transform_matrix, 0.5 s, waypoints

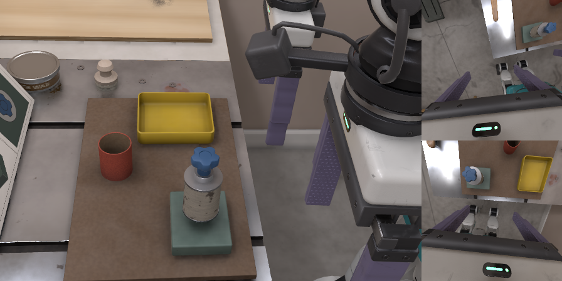R 367 -70 206, 0 0 -100, 0 -100 0, 128. L 358 258 304, 0 0 -100, 0 -100 0, 128. Base. Camera 492 532 685, -5 -73 -68, -100 1 7
right matrix: 1.000 -0.002 -0.001 0.367 -0.002 -1.000 0.001 -0.070 -0.001 -0.001 -1.000 0.206; gripper: 0.128
left matrix: 1.000 0.000 0.002 0.358 0.000 -1.000 0.000 0.258 0.002 0.000 -1.000 0.304; gripper: 0.128
base: 0.000 0.000 0.000

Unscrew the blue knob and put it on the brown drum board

right matrix: 1.000 -0.001 0.000 0.366 -0.001 -1.000 0.001 -0.070 0.000 -0.001 -1.000 0.206
left matrix: 1.000 0.000 0.002 0.357 0.000 -1.000 0.000 0.259 0.002 0.000 -1.000 0.304
base: 0.056 0.003 0.079
